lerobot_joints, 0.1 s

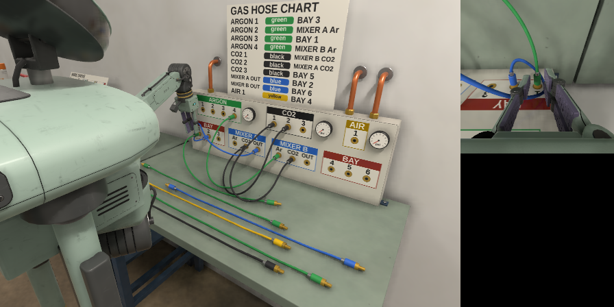R joints -58 103 74 47 -91 -99 10, 818 368 121, 21 -1 -98, 1 100 0, 25. Torso joints 550. Base. Camera -8 -458 519, 73 55 -41, 60 -80 -1
{"j1.pos": -58.0, "j2.pos": 102.7, "j3.pos": 73.9, "j4.pos": 46.9, "j5.pos": -90.9, "j6.pos": -98.6, "j7.pos": 9.8, "grip.pos": 21, "t1.pos": 550.1, "forward.pos": 0.0, "left.pos": 0.0, "turn_left.pos": 0.0}

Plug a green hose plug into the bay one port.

{"j1.pos": -58.8, "j2.pos": 105.5, "j3.pos": 72.4, "j4.pos": 46.2, "j5.pos": -92.3, "j6.pos": -101.5, "j7.pos": 12.0, "grip.pos": 22, "t1.pos": 550.1, "forward.pos": 0.2, "left.pos": 0.0, "turn_left.pos": 0.0}
